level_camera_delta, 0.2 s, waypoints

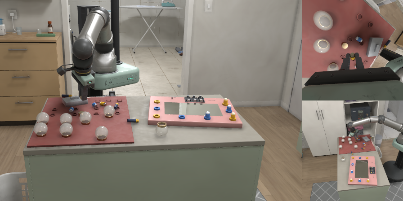R -270 469 1278, -11 94 32, -59 -32 75, 16. Base. Camera 563, 1 35 94, 100 -3 0

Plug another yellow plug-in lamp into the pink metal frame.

R548496483487494522484 B500500500
